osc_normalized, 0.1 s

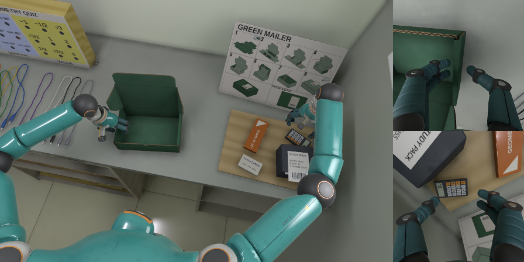R 529 -581 939, 0 -1 -100, 68 74 -1, 72, tips 0 -46 146, 12 44 147, -12 43 147. L 524 119 897, 11 -17 -98, 3 99 -17, 30, tips 0 24 145, 12 -23 146, -12 -23 146. Base. Camera 84 -167 1855, 42 -2 -91, 1 -100 3

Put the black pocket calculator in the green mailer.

[0.000, 0.000, 0.000, 0.000, 0.000, 0.000, -0.28, 0.000, 0.000, 0.000, 0.000, 0.000, 0.000, 0.000, 0.000, 0.000, 0.000, 0.000, 0.000, 0.000, 0.000, 0.000, 0.38, 0.000, 0.008, 0.007, 0.000, 0.000, 0.000, 0.000, -0.006, 0.003, 0.000, 0.000, 0.000]
